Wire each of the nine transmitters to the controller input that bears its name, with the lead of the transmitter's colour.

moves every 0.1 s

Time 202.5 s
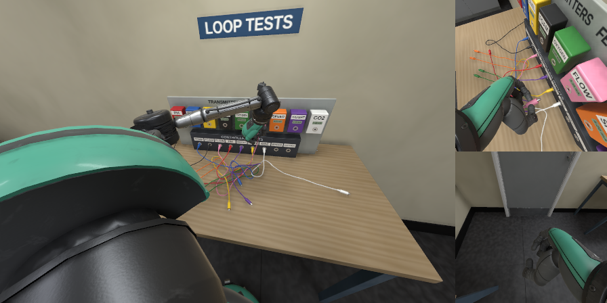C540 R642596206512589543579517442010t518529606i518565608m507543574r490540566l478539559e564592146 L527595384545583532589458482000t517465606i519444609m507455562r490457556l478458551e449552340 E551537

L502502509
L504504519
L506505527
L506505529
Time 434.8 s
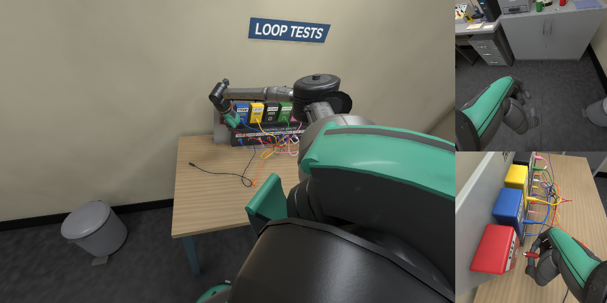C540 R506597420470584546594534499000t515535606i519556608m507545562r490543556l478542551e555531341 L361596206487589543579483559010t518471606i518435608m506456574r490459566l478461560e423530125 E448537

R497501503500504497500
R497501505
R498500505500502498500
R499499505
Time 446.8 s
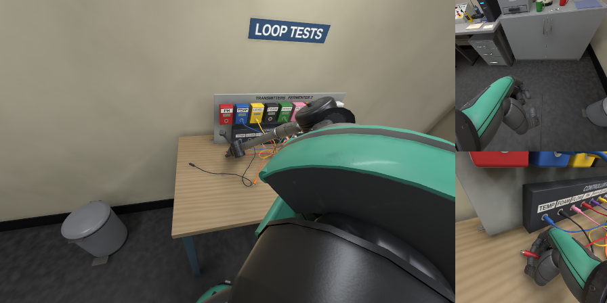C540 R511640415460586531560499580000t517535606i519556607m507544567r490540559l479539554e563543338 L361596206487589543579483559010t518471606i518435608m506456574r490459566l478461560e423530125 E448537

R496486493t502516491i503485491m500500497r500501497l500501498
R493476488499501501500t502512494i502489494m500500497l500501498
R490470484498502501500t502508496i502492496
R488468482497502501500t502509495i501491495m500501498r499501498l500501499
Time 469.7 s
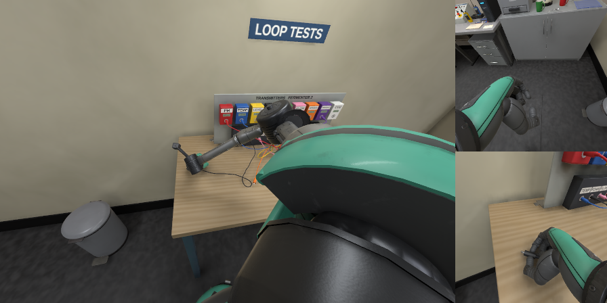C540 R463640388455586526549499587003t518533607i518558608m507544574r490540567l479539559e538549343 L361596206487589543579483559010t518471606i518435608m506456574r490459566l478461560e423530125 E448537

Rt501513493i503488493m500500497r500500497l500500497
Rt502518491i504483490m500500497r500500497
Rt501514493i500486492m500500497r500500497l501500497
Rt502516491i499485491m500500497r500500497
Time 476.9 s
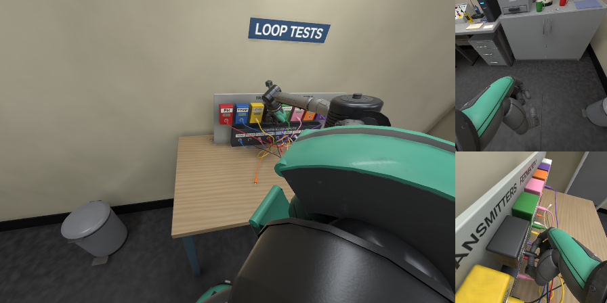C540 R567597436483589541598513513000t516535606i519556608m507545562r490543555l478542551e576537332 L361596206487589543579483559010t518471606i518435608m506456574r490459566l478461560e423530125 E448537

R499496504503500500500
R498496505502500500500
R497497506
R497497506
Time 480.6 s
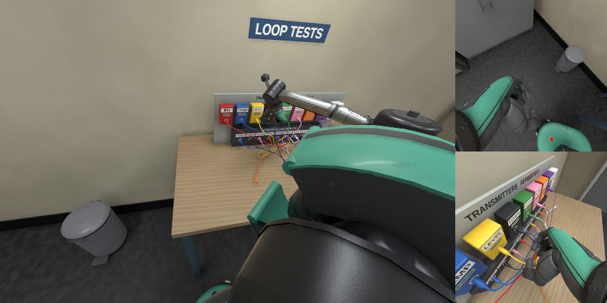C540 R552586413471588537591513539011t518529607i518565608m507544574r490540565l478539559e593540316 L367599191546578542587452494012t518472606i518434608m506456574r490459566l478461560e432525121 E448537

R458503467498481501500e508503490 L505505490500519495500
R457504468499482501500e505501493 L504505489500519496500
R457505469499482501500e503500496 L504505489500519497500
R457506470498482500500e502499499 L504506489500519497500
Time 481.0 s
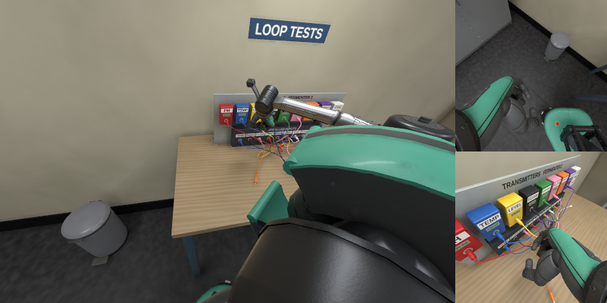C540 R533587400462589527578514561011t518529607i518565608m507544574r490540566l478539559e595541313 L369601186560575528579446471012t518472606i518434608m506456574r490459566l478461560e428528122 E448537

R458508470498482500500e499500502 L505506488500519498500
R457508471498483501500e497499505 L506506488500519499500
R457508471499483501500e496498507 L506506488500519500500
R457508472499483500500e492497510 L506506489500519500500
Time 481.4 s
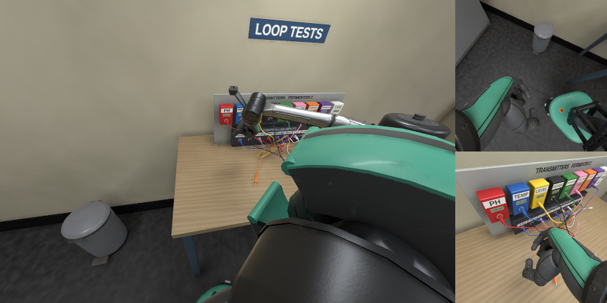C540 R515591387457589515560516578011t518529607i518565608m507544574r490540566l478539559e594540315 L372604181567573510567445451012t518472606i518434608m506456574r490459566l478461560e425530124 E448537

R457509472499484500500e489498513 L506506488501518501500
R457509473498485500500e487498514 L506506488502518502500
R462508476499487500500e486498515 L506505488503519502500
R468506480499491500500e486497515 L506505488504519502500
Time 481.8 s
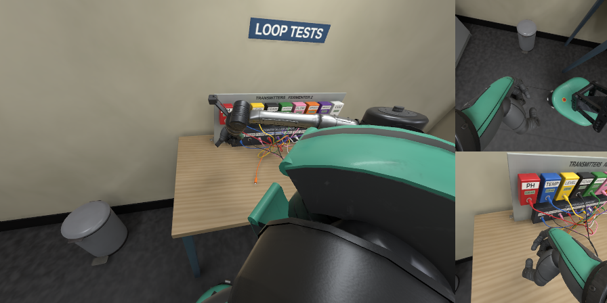C540 R498595375455589504542517589011t518529607i518565608m507544574r490540566l478539559e589539321 L374606175566575494553448433012t518472606i518434608m506456574r490459566l478461560e424531124 E448537

R476505484 L507506487505518503500
R483503489 L507506487506517503500
R491502494 L507506487506517503500
R497501498500499501500 L507506487507517502500
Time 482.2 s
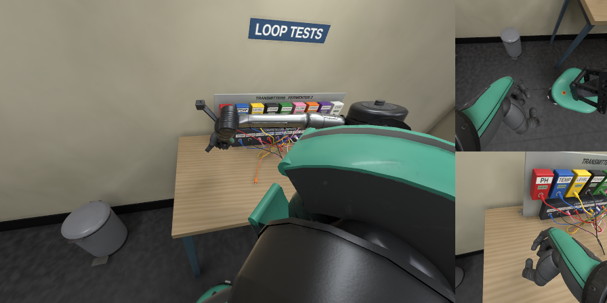C540 R490596370455589502539517590011t518529607i518565608m507544574r490540566l478539559e584538326 L377609169561578484535456418012t518472606i518434608m506456574r490459566l478461560e425531124 E448537

L507505487508517502500
R501499500500500500500 L507505487508517502500
L506505487509517502500
L506505487510517501500
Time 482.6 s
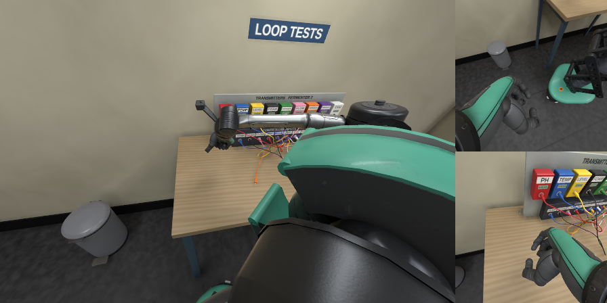C540 R490596370455589502539517590011t518529607i518565608m507544574r490540566l478539559e584538326 L379611164554582479514467407012t518472606i518434608m506456574r490459566l478461560e425531124 E448537

L506506487510516500500
L506506487510516500500
L506506487510516499500
L506506486510515498500
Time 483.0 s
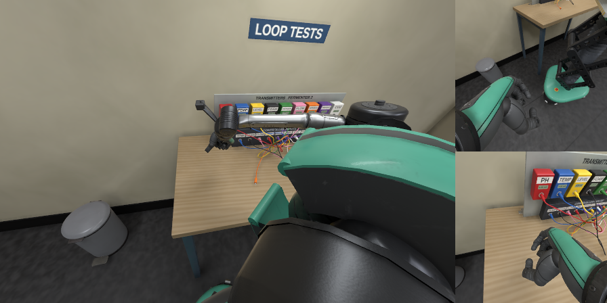C540 R490596370455589502539517590011t518529607i518565608m507544574r490540566l478539559e584538326 L381614159549585480494480402012t518472606i518434608m506456574r490459566l478461560e424533125 E448537

L506506486510515498500
L506506486510515498500
L506506488509514497500
L505506488507511497500
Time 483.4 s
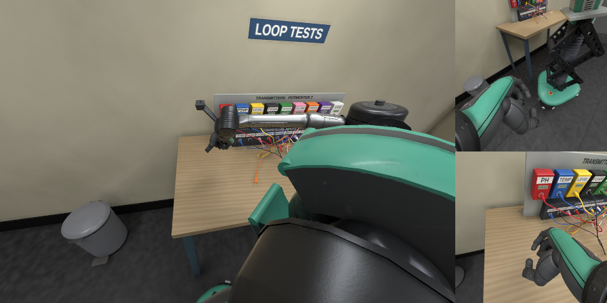C540 R489596370455589502539517590011t518529607i518565608m507544574r490540566l478539559e584538326 L384616153548586482473495404012t518472606i518434608m506456574r490459566l478461560e421536127 E448537

L506506487504506498500
L506506486
L504504490
hold
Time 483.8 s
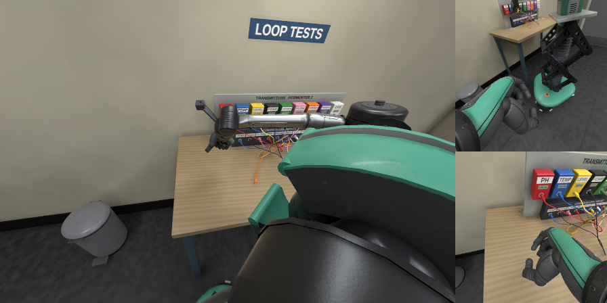C540 R489596370455589502539517590011t518529607i518565608m507544574r490540566l478539559e584538326 L386619148549586483465501406012t518472606i518434608m506456574r490459566l478461560e421536127 E448537

hold
hold
B500498497
R500500500 B498493489
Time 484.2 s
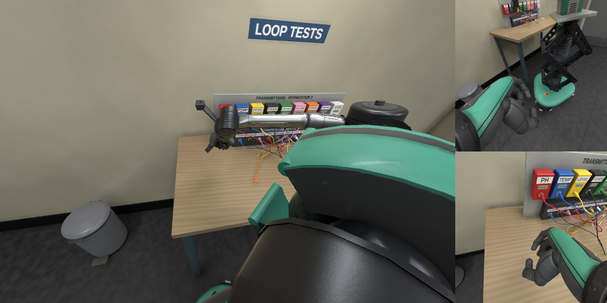C540 R490596370455589502539517590011t518529607i518565608m507544574r490540566l478539559e584538326 L386619147549586483466500406012t518472606i518434608m506456574r490459566l478461560e421536127 E448537

B495485477
B493477465
B490470453
B488464443
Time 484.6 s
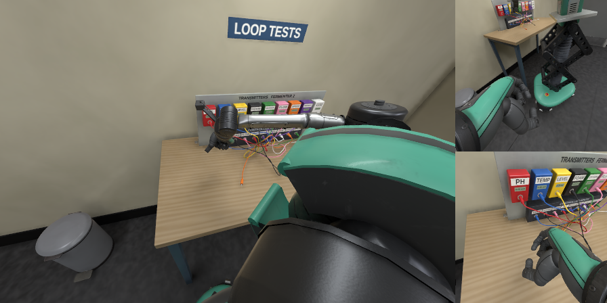C540 R490596370455589502539517590011t518529607i518565608m507544574r490540566l478539559e584538326 L387619148549585483466501406012t518472606i518434608m506456574r490459566l478461560e421536127 E448537

B486459435
B485455429
B483452424
L502499500 B482451421
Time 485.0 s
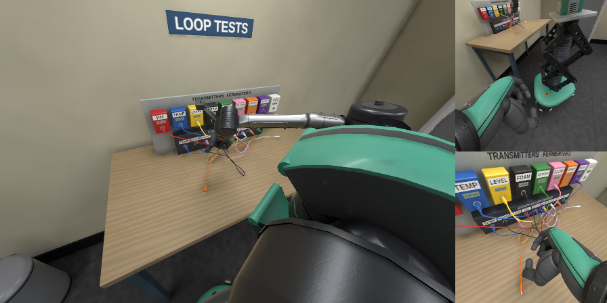C540 R490596370455589502539517590011t518529607i518565608m507544574r490540566l478539559e584538326 L387619148549585483466501406012t518472606i518434608m506456574r490459566l478461560e421536127 E448537

B482450421
B482451422
B483453426
B485457431
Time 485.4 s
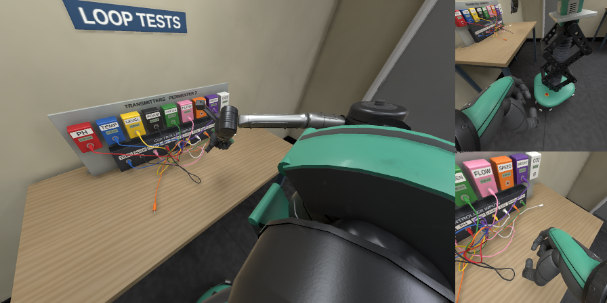C540 R489597370455589502539518590011t518529607i518565608m507544574r490540566l478539559e589538325 L386619147549585482466500406012t518472606i518434608m506456574r490459566l478461560e420536130 E448537

B487462439
B489468448
B492474459
B494481470
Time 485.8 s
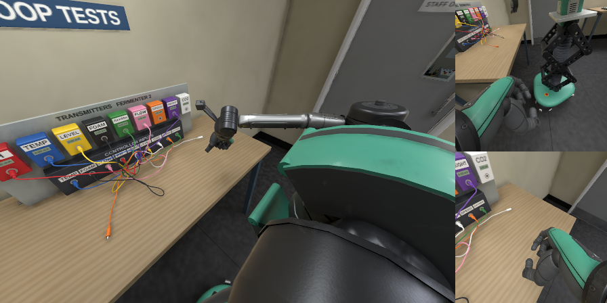C540 R489597370455589502539518590011t518529607i518565608m507544574r490540566l478539559e586538325 L386619147549586482465500406012t518472606i518434608m506456574r490459566l478461560e420536128 E448537

B497489483
B499495492
B503494490
B506487479
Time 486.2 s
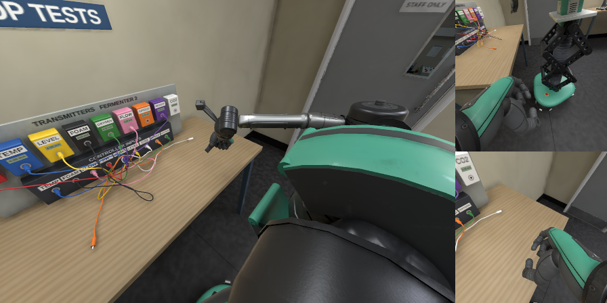C540 R489596370455589502539517591011t518529607i518565608m507544574r490540566l478539559e584538326 L387619148549586483466501406012t518472606i518434608m506456574r490459566l478461560e421536128 E448537

B510478466
B512470454
B515463443
B517457434
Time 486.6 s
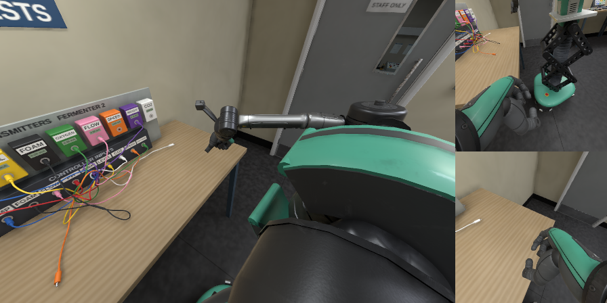C540 R490596370455589502539517590011t518529607i518565608m507544574r490540566l478539559e584538326 L387619148549586483466501406012t518472606i518434608m506456574r490459566l478461560e421536127 E448537

B518454428
B518451423
B519450421
B519449421
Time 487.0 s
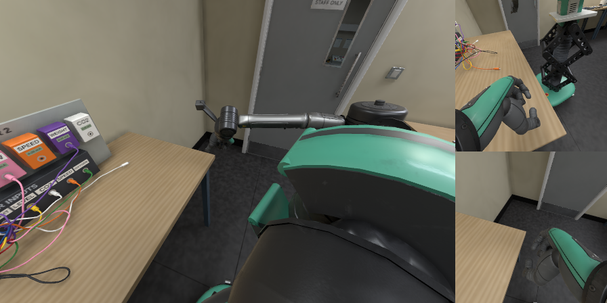C540 R490596370455589502539517590011t518529607i518565608m507544574r490540566l478539559e584538326 L387619148549585483466501406012t518472606i518434608m506456574r490459566l478461560e421536127 E448537

B519450423
B518453427
R501499499 B516458433
B514464442
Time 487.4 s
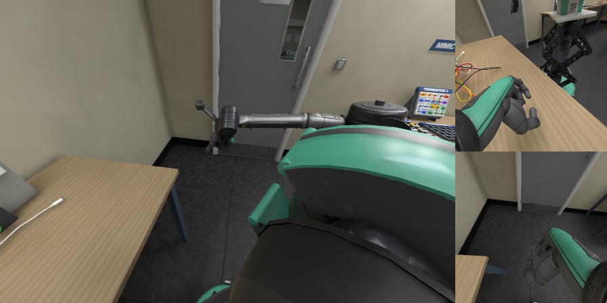C540 R490597370455589502539518590011t518529607i518565608m507544574r490540566l478539559e584538325 L387619147549585482466500406012t518472606i518434608m506456574r490459566l478461560e421536126 E448537

B512470452
B510477464
B507485477
B503494490
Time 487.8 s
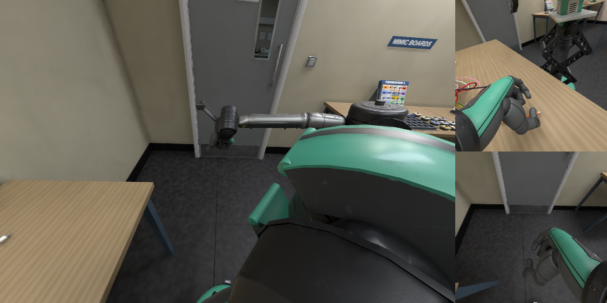C540 R489597370455589502539518590011t518529607i518565608m507544574r490540566l478539559e584538325 L386619147549585482465500406012t518472606i518434608m506456574r490459566l478461560e420536127 E448537

hold
hold
hold
hold
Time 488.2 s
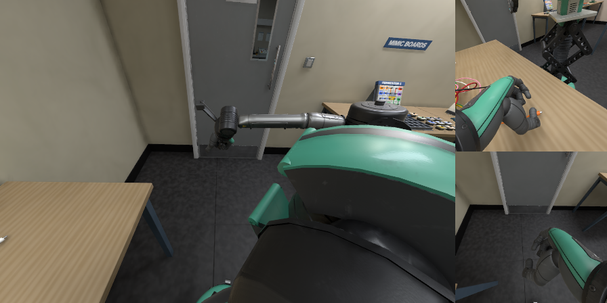C540 R490596371455589502539517591011t518529607i518565608m507544574r490540566l478539559e584538327 L387619148549586483466501406012t518472606i518434608m506456574r490459566l478461560e421536128 E448537

hold
hold
hold
hold
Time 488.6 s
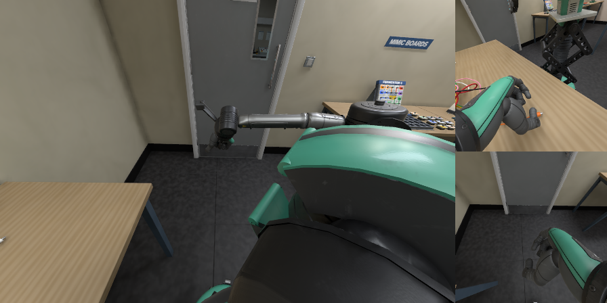C540 R490596370455589502539517590011t518529607i518565608m507544574r490540566l478539559e584538325 L386619147549586482466500406012t518472606i518434608m506456574r490459566l478461560e421536127 E448537

E505500
E520500
E546500
E576500
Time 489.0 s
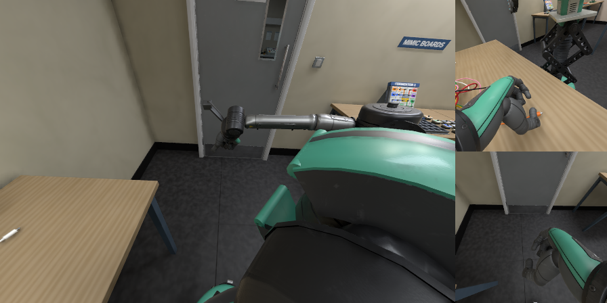C540 R499596371455589505545517588011t518529607i518565608m507544574r490540566l478539559e590538320 L381619155547586479459500409012t518472606i518434608m506456574r490459566l478461560e414536132 E452537

E605500
E631500
E651500
E665500
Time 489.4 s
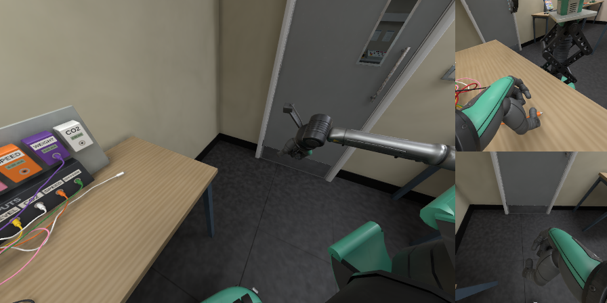C541 R568596354463589526581517556011t518529607i518565608m507544574r490540566l478539559e624538266 L362618221532586459421500439012t518472606i518434608m506456574r490459566l478461560e380536185 E481537

E671500
E670500
E662500
E647500
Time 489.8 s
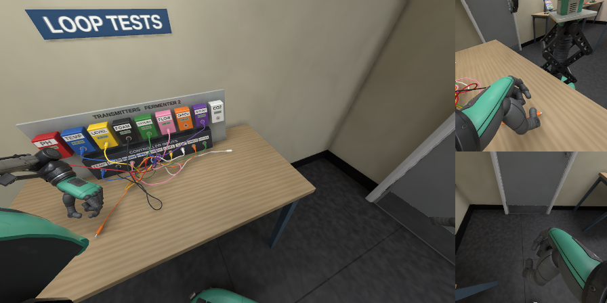C541 R635596280489589544598517489011t518529607i518565608m507544574r490540566l478539559e619538176 L392618314497586448400500506012t518472606i518434608m506456574r490459566l478461560e382536275 E522537

E625500
E597500
E566500
hold
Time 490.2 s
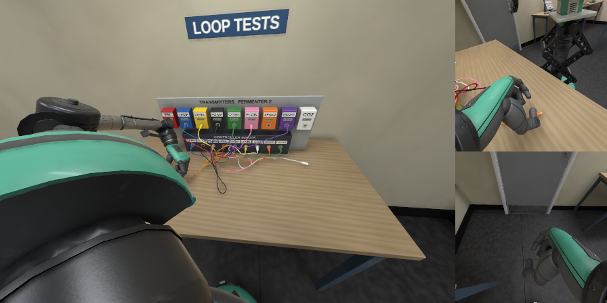C540 R644596214510589544582517446011t518529607i518565608m507544574r490540566l478539559e584538129 L442619354474586455413500550012t518472606i518434608m506456574r490459566l478461560e416536324 E548537

hold
hold
hold
hold
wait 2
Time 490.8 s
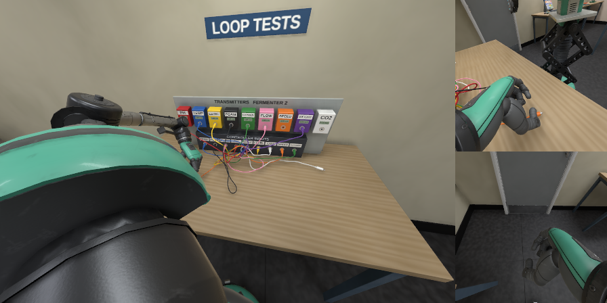C540 R643596206512589543579517442011t518529607i518565608m507544574r490540566l478539559e578539124 L449619357472586457416500555012t518472606i518434608m506456574r490459566l478461560e422536328 E552537

L498508500
L496518500500500501500
L495526499
L496530500
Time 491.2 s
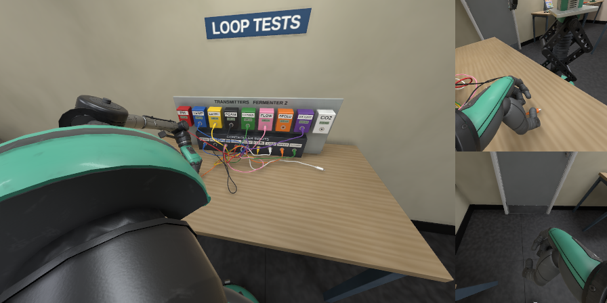C540 R643596206512589543579517442011t518529607i518565608m507544574r490540566l478539559e578539124 L448625357471585456416500555012t518472606i518434608m506456574r490459566l478461560e424539330 E552537

L497527500
L499520500
L500510500
hold
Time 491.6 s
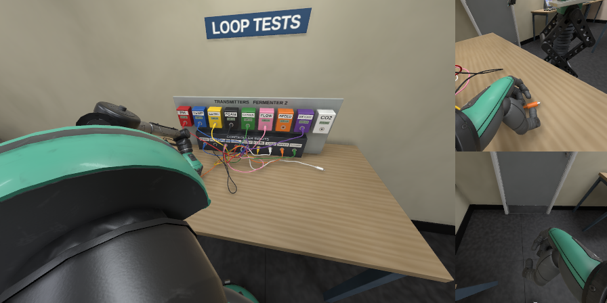C540 R643596206512589543579517442011t518529607i518565608m507544574r490540566l478539559e578539124 L447634357471585456416500555012t518472606i518434608m506456574r490459566l478461560e427544332 E552537

hold
hold
hold
L502503498500502500500t500499500i500501499
L504506496500504500500t500496499i500504498m500500499r500500499l501500499
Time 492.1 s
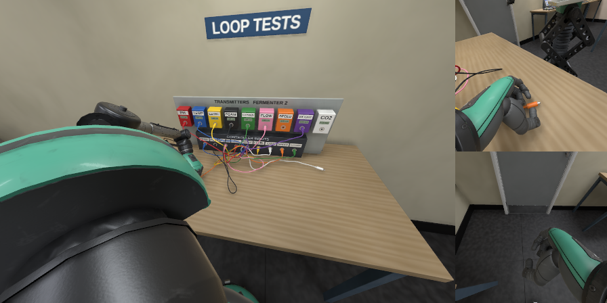C540 R643596206512589543579517442011t518529607i518565608m507544574r490540566l478539559e578539124 L448635356470585457417500556011t518472606i518435607m506456574r490459566l478461560e427544332 E552537

L504509496500504500500t500499500i500501500m499500500r500501500l501500500
L503511498500503500500t500497499i500503499m500500499r500500499l500500499
L501512499t500501501i500499501m500500501r500500501l500500501
L500511500
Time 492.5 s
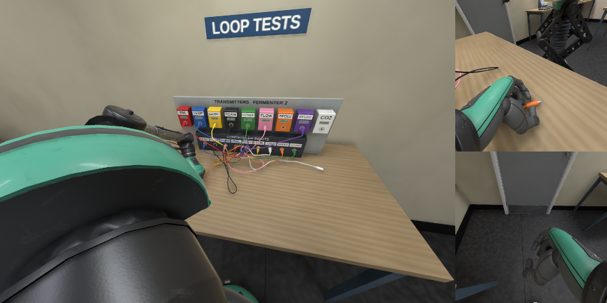C540 R643596206512589543579517442011t518529607i518565608m507544574r490540566l478539559e578539124 L449640356469585458420500559008t518470606i518436607m506456574r490460566l479461560e430547333 E552537

L500509500t500501501m500500501
L500505500
Ll500500499
Lt499497500i500502500
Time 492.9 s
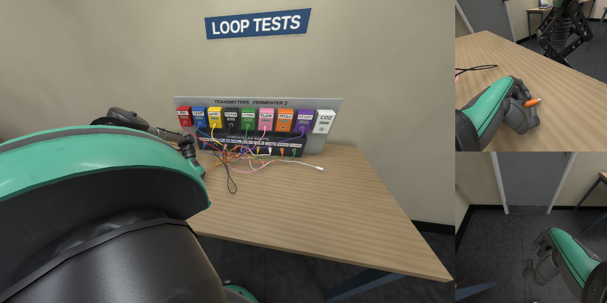C540 R643597206512589543579517442011t518529607i518565608m507544574r490540566l478539559e578539125 L449641356469585458419500559009t518470606i518436607m506456574r490460567l479461560e431548333 E552537

L500502500t499495500i500505500
hold
Li500504500
Li500504500
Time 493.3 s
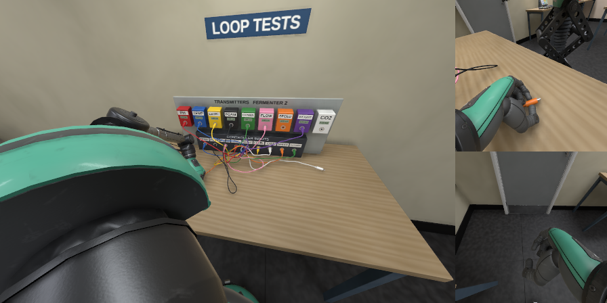C540 R643597206512589543579517442011t518529607i518565608m507544574r490540566l478539559e578539125 L449641356469585458419500559003t518466606i518440607m506457574r490460567l479461559e431548334 E552537

Li500504501
Lt499500499i500502499r500500499
Lt500491496i502509496m500500497r500500497l500499498
L500502500t501484492i503514492l501500497
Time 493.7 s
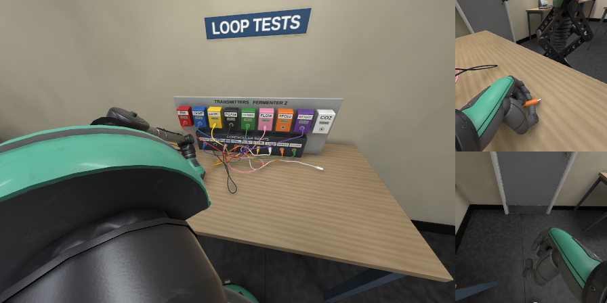C540 R643597206512589543579517442011t518529607i518565608m507544574r490540566l478539559e578539124 L449641356469585458419500559001t518465605i519443607m506456573r490460565l478461558e431548333 E552537

Lt502483491i503515491m500500497r500500497l501499497
Li503515491m500500497r500500497l501499498
Lm500500497r500500497l501500498
Lm500500497r500500497l500500498
Lm500500497r500500497l500500498
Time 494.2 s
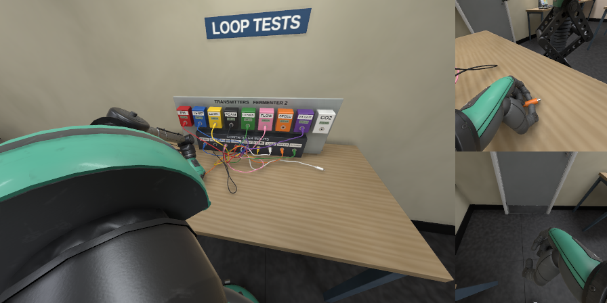C540 R643597206512589543579517442011t518529607i518565608m507544574r490540566l478539559e578539124 L449641356469585458419500559000t518464605i519443607m506456568r490460560l479460554e431548333 E552537

hold
L500500500m500500497r500499497l500499498
L501492500501498501500
L502482499502495502500
L503474499504490503500t501488494i503512494m500499498r499499499l500499499
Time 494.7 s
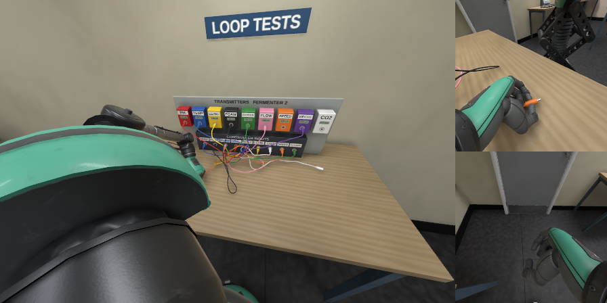C540 R643596206512589543579517442011t518529607i518565608m507544574r490540566l478539559e578538124 L449639356469585458418498558000t518464605i519443607m506456565r491459557l479459552e428545332 E552537

L503472499505486505500t500493496i501508496m500499498r499499498l500499499
L503474500505483506500t500494497i501507497l500499499
L503478501504482506500m500499499r500499499
L504481501504483506500t501493497
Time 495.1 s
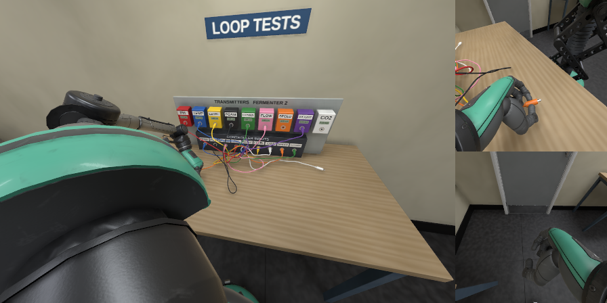C540 R643596206512589543579517442011t518529607i518565608m507544574r490540566l478539559e578539124 L451628356471586458408487536001t518465606i518443608m506455563r490458556l478458551e420534327 E552537

L504482501504483506500
L504482501504483507500
L504483501503483507500
L504484501502483507500e489487486
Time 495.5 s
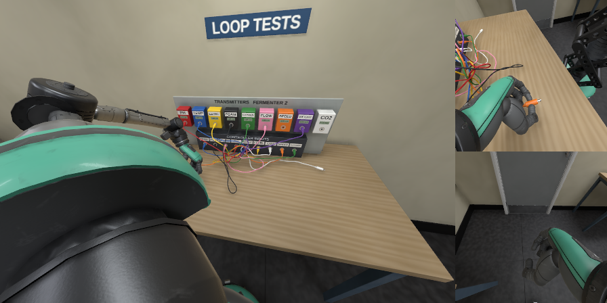C540 R643596206512589543579517442011t518529607i518565608m507544574r490540566l478539559e578539124 L453620356473586456404476512001t518465606i518443608m506455562r490458556l478458551e415527322 E552537

L504484501502483507500
L505484501502483507500
L505484501501483508500
L506484502500484507500
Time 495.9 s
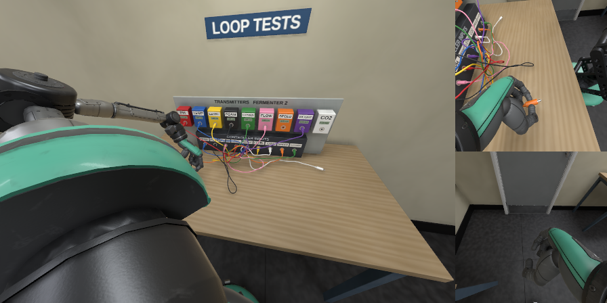C540 R643596206512589543579517442011t518529607i518565608m507544574r490540566l478539559e578539124 L455614356475584452407466487001t518465606i518443608m506455562r490458556l478458551e411522317 E552537

L506485502500486506500
L506486502500489505500
L505488502500491504500
L504493501500495502500
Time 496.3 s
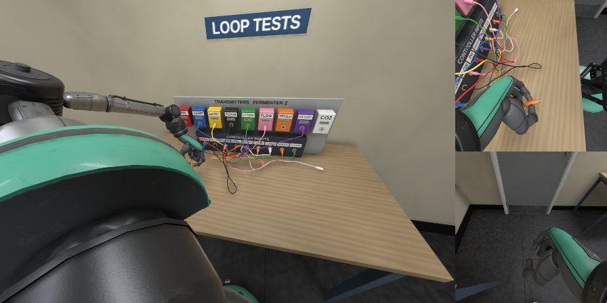C540 R643597206512589543579517442011t518529607i518565608m507544574r490540566l478539559e578539124 L457608357478582448413459472001t518465606i518443608m506455562r490458556l478458551e411518315 E552537

L501497500500498501500
hold
hold
B501499500
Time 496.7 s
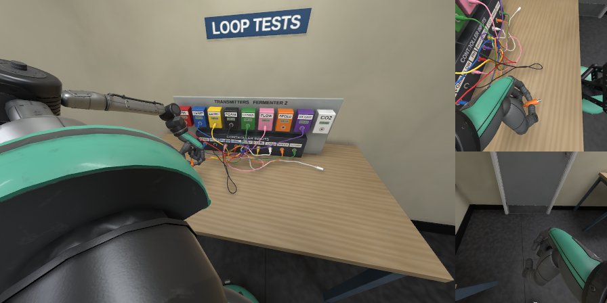C540 R643596206512589543579517442011t518529607i518565608m507544574r490540566l478539559e578539124 L457607357478582448414458470001t518465606i518443608m506455562r490458556l478458551e411517314 E552537

B504494501
B511485504
B519475506
B526465508
